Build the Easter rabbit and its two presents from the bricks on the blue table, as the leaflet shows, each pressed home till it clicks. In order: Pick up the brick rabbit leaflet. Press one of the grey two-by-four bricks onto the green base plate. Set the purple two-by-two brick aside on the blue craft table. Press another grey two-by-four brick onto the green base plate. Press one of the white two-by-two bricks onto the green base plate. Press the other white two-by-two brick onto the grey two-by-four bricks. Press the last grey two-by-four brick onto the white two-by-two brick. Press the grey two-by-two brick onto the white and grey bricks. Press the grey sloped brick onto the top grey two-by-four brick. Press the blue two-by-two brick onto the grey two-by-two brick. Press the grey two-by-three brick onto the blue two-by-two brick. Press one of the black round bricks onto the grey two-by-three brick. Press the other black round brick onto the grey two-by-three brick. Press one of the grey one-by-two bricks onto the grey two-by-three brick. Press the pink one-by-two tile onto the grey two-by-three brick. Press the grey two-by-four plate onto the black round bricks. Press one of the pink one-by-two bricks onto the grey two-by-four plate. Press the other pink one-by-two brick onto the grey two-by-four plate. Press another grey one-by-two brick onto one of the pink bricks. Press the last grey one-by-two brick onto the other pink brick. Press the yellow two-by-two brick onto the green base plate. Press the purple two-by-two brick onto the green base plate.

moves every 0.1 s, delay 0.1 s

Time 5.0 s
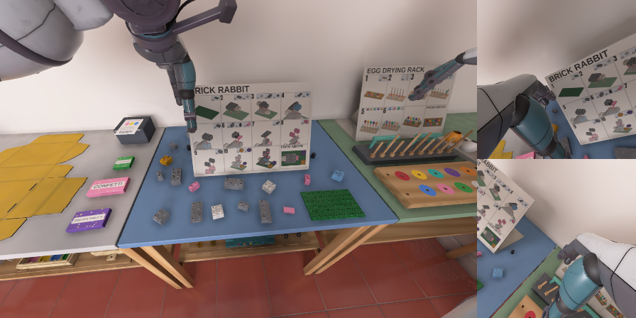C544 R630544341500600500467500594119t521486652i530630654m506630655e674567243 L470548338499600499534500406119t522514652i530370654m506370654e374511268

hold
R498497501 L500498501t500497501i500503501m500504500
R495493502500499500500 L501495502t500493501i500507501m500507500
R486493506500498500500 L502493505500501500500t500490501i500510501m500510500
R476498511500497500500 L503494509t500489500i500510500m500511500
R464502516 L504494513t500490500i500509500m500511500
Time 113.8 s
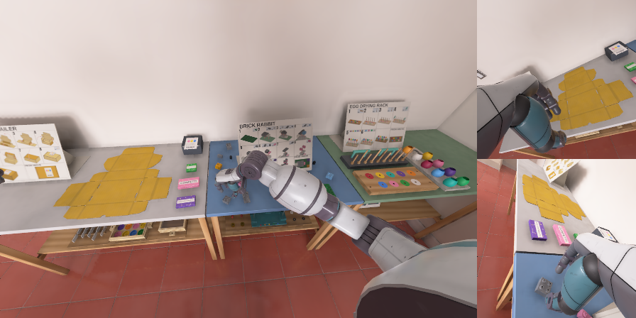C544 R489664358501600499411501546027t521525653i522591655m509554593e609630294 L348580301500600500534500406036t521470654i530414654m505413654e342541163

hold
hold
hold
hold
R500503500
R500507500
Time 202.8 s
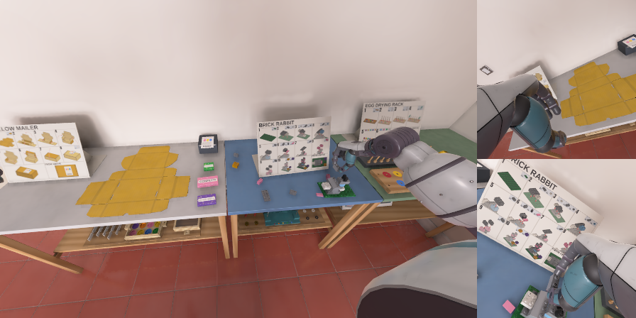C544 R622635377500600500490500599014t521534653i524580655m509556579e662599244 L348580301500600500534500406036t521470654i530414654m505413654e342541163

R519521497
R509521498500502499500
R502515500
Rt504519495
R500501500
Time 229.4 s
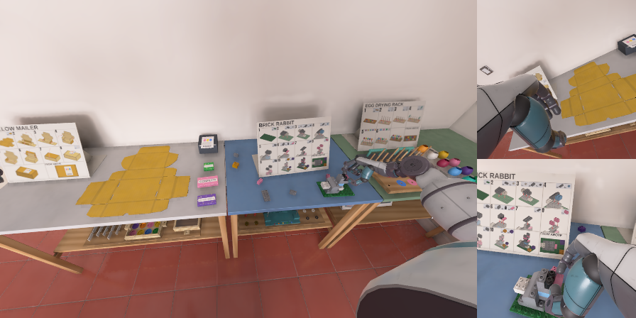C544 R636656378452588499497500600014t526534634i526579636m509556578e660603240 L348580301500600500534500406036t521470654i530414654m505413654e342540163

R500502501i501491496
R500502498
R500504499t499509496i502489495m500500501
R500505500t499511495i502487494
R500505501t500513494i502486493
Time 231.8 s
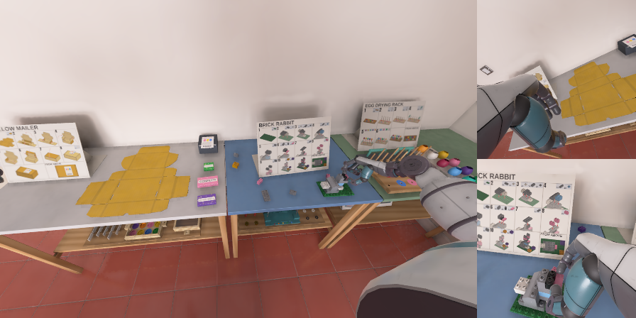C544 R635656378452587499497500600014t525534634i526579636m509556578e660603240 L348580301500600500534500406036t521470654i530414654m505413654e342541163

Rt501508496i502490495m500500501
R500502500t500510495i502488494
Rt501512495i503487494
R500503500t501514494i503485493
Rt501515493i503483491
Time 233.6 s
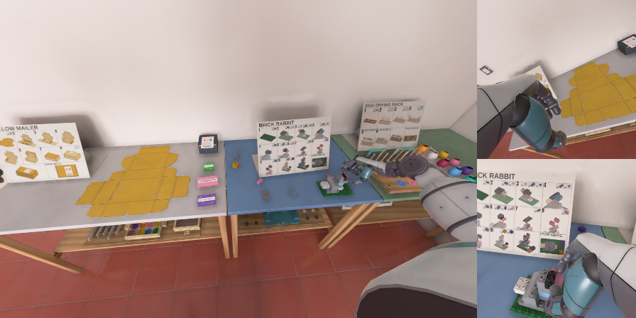C544 R635656378452588499497500600016t526533634i526580636m509556579e660603240 L348580301500600500534500406036t521470654i530414654m505413654e342541163

Rt500497500i499504500
Rt500494500i499508499m500499504
Rt499495500m500498509
Rt499498500m500498509
Rt499500500m500499508
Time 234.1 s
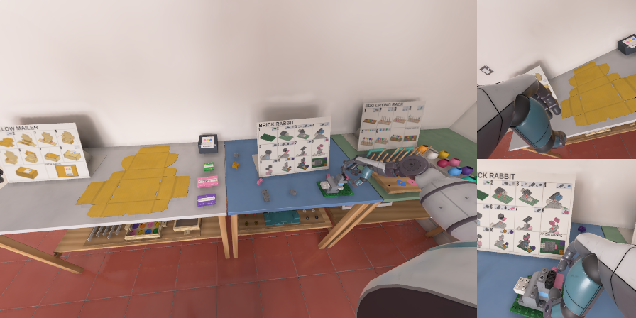C544 R635656378452588499497500600024t525527634i525588635m509554587e660603240 L348580301500600500534500406036t521470654i530414654m505413654e342540163

Rt499501500m500500505
Rm500500504
hold
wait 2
R500495500
R500490499499499500500e505492500
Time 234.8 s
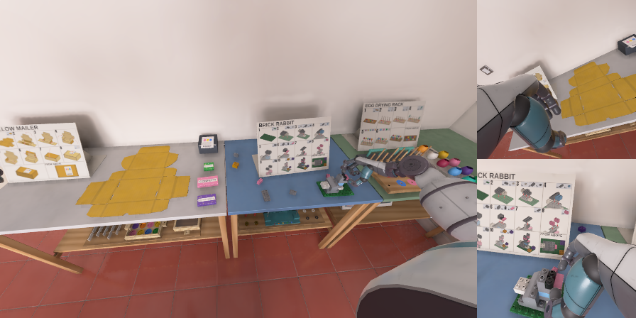C544 R635656378452587499497500600024t524527634i525589635m508554593e660603240 L348580301500600500534500406036t521470654i530414654m505413654e342541163

R501489497497498500500
R502493492495497500500
R503496487493496500500
R503499483491495500500
R503501485492496500500
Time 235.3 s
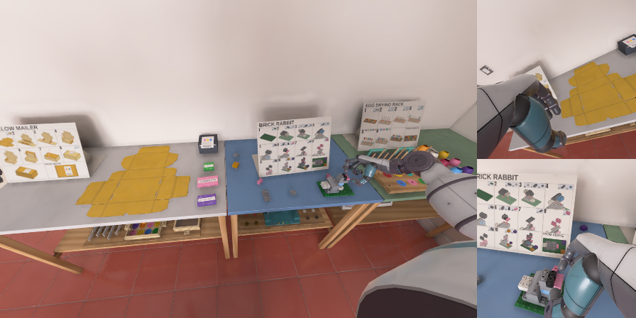C544 R636652374452587490493507599024t524527634i525589635m508554593e663597241 L349580301500600500534500406036t521470654i530414654m505413654e342540163

R503504490494497499500
R501505495
R500504499499499500500
hold
R500502500
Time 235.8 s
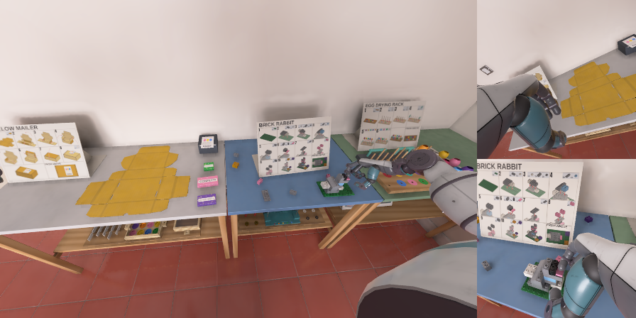C544 R637653370453586482489514598024t524527634i525589635m508554593e664595241 L349580301500600500534500406036t521470654i530414654m505413654e342540163

R500502499
R500503499
hold
hold
Ri500501501
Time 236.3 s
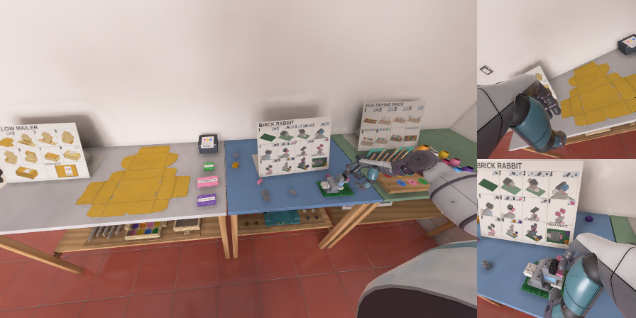C544 R637654370453586483489514598024t524527634i525588634m508554593e664596241 L349580301500600500534500406036t521470654i530414654m505413654e342540163

hold
hold
R499502500i499501502
R499503500
Ri499501501
R499504499
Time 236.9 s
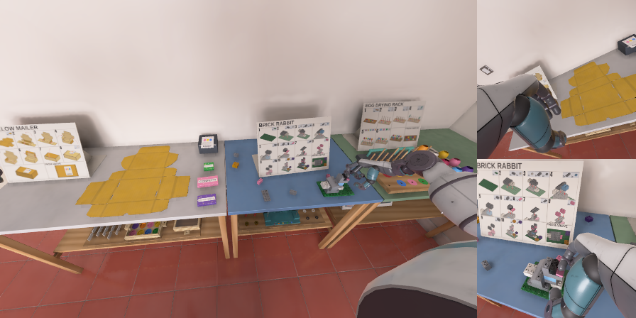C544 R637654370453587483489514598023t524528634i525588635m508554593e664596241 L349580301500600500534500406036t521470654i530414654m505413654e342541163

hold
Ri499502501
hold
Ri499502501
R500503500
R500504500
hold
Ri499503501
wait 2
R499505500
Ri499503502
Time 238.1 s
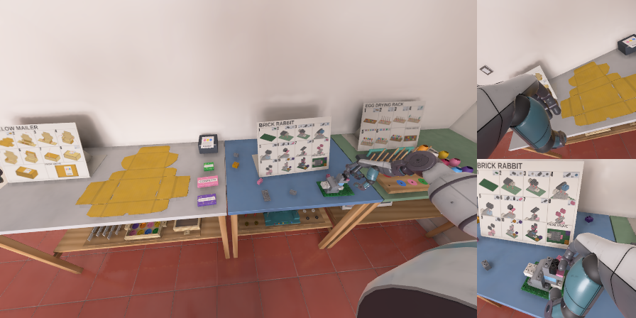C544 R637654370453587483489513599023t524528634i525588635m508554593e664596241 L349580301500600500534500406036t521470654i530414654m505413654e342540163

hold
Ri499504502
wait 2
R500495500499500500500
R500484500500501500500t500499500i499505503
R497475500501505500500i499503501
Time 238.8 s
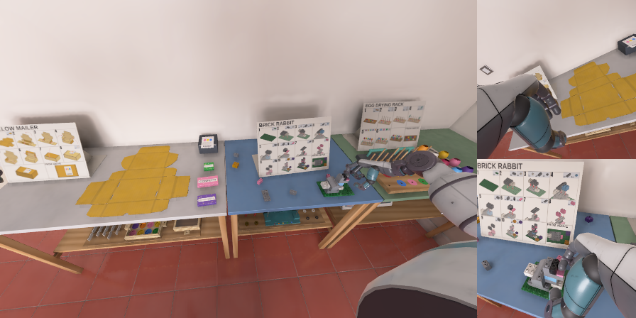C544 R637652370453587484490513599025t524528634i524592637m508554593e664596240 L349580301500600500534500406036t521470654i530414654m505413654e342540163

R491473498501509499500i500498499
R481478495501513498500e504493480
R470483495502516498500
R460491494502518498500i500499499
R453497494502519498500
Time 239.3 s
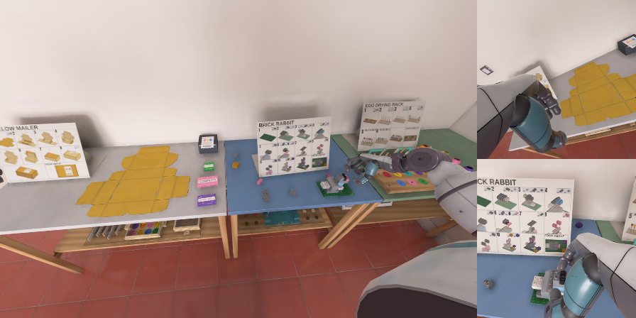C544 R626642369453588497513510599025t524527634i525590635m508554593e665594231 L348580301500600500534500406036t521470654i530414654m505413654e342540163

R448501494502519499500
R446504494502519499500
R447505494502520499500
R448506495502520499500
R449506495502520499500
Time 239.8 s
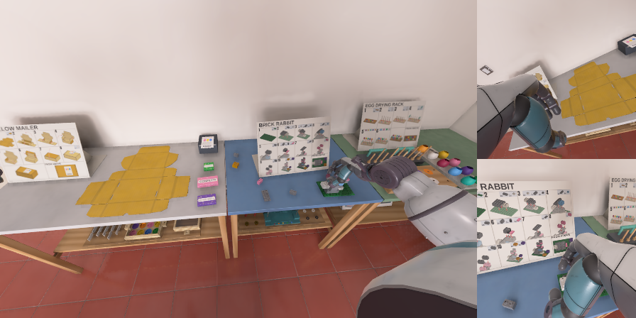C544 R600644366458589515546507589025t524527634i525590635m508554593e658607229 L349580301500600500534500406036t521470654i530414654m505413654e342540163

R449507495502520498500
R449507495502520498500
R449508496502519499500
R449508496502519499500
R448509495501519499500e446545526
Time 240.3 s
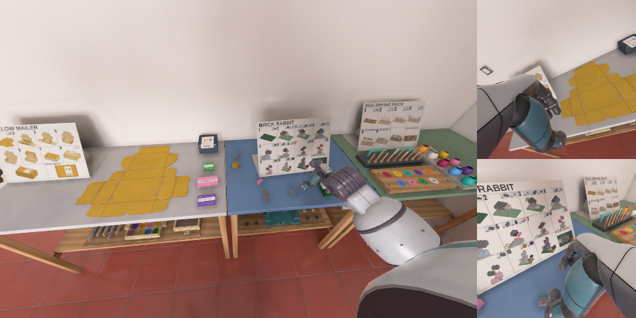C544 R575648364467589532573502568025t524527634i525590635m508554593e638631237 L348580301499600500534500406036t521470654i530414654m505413654e342540163

R447510495501520499500e441543527
R446513496501520499500e436540527
R447518496501520499500e432538523
R449522496500519500500e432533518
R455529496500518500500e437526511
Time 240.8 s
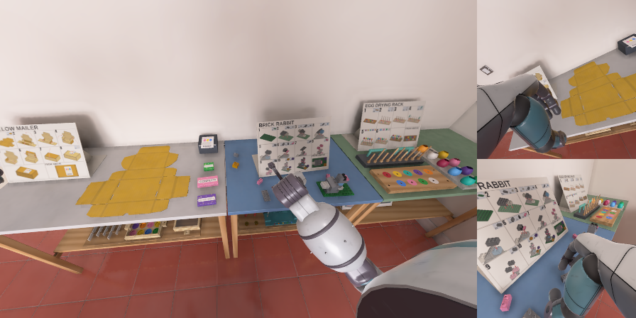C544 R550654362481588544592500539025t524527634i525590635m508554593e606650248 L348580301500600500534500406036t521470654i530414654m505413654e342540163

R464533498499517500500e445520506
R476535498499514499500e459513500
R486533499499510499500e473509496
R494528499499506500500e486505494
R498522500
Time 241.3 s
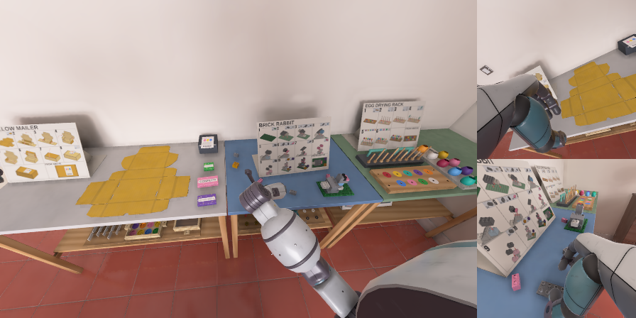C544 R539670361492588546598500518025t524527634i525590635m508554593e587657248 L348580301500600500534500406036t521470654i530414654m505413654e342540163

R500512500500501500500
hold
hold
hold
hold
R500503502
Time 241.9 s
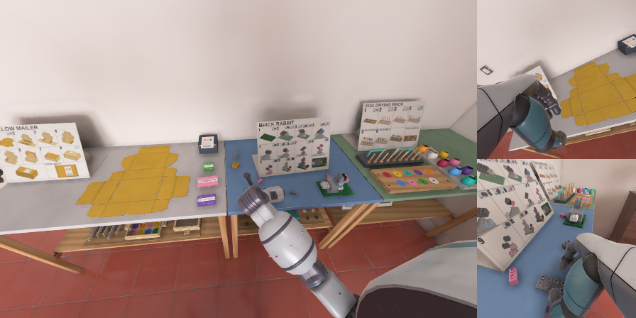C544 R539673361492588546598499517025t524527634i525590635m508554593e587657247 L348580301500600500534500406036t521470654i530414654m505413654e342540163

R499507504500501500500
R499511507
R498514508
R499513508
R499510506
